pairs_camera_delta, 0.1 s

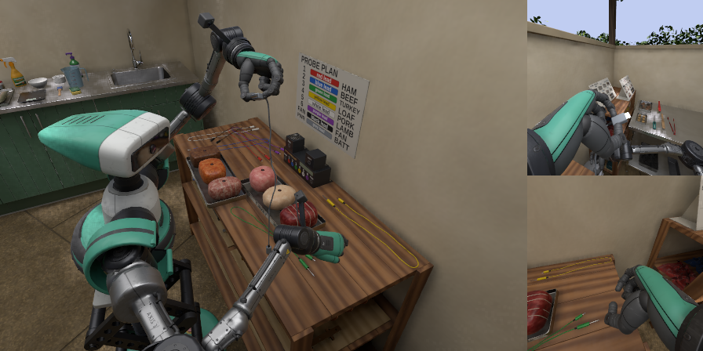R 173 193 883, 3 33 95, 100 7 -5, 11, tips 18 28 106, 18 66 107, 6 44 74, -10 40 66, -21 39 60. L -4 -152 646, 0 97 -23, -87 11 48, 5, tips 22 -32 106, 21 -60 109, 6 -45 63, -10 -43 56, -22 -42 51. Base. Camera 905, 0 -82 -57

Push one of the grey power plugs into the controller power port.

R: position x=+0 y=+1 z=-2 rotation rx=+0.1 ry=+0.0 rz=+0.0 grip=+1 thumb thumb_x=+0 thumb_y=+0 thumb_z=+0 index index_x=+0 index_y=+0 index_z=+0 middle middle_x=+0 middle_y=+0 middle_z=+0 ring ring_x=+0 ring_y=+0 ring_z=+0 little little_x=+0 little_y=+0 little_z=+0 | L: position x=+0 y=+1 z=-2 rotation rx=+0.1 ry=+0.0 rz=+0.0 grip=-5 thumb thumb_x=+2 thumb_y=-12 thumb_z=-6 index index_x=+0 index_y=+12 index_z=-7 middle middle_x=+0 middle_y=+1 middle_z=+0 ring ring_x=+0 ring_y=+0 ring_z=+0 little little_x=+1 little_y=+1 little_z=+0 | base forward=-1 left=-1 turn_left=-4.2
